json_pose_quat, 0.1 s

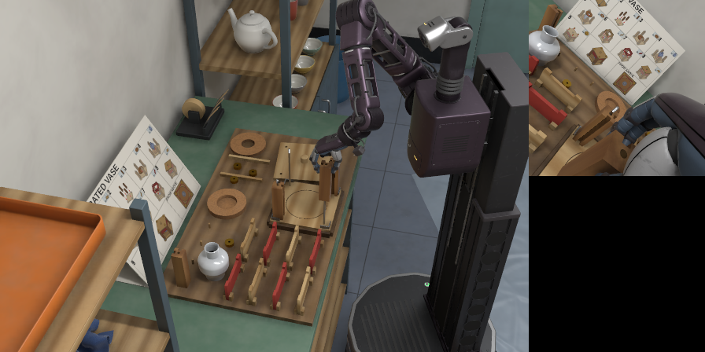R 367 22 256, 2 1 -100, 93 -36 2, 25, tips 13 21 104, 20 58 105, 5 58 105, -9 36 47, -18 35 42. Base. Camera 649 1368 1468, -6 -74 -67, -99 12 -4
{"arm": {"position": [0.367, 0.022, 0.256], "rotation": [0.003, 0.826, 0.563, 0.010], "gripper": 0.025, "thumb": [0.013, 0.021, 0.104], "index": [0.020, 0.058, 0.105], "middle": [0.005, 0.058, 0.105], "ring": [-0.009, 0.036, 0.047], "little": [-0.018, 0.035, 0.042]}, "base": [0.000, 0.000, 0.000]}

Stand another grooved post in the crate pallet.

{"arm": {"position": [0.368, 0.018, 0.232], "rotation": [-0.004, 0.826, 0.563, 0.010], "gripper": 0.010, "thumb": [0.016, 0.044, 0.097], "index": [0.018, 0.046, 0.102], "middle": [0.005, 0.048, 0.102], "ring": [-0.009, 0.035, 0.047]}}
